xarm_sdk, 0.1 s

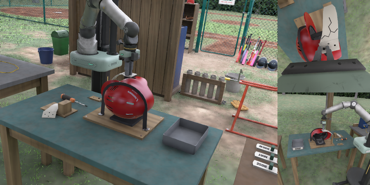R 371 551 253, 0 0 -100, -98 19 0, 15. Base. Camera 1489 1198 656, -83 -43 -37, -49 87 8
arm.set_servo_cartesian([370.9, 550.9, 252.5, 180.0, 0.3, -101.2])
arm.set_gripper_position(118)
base.move(0.0, 0.0, 0.0)

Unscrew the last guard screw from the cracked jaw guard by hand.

arm.set_servo_cartesian([370.9, 550.8, 252.5, 179.9, 0.0, -127.7])
base.move(0.0, -0.2, 0.0)
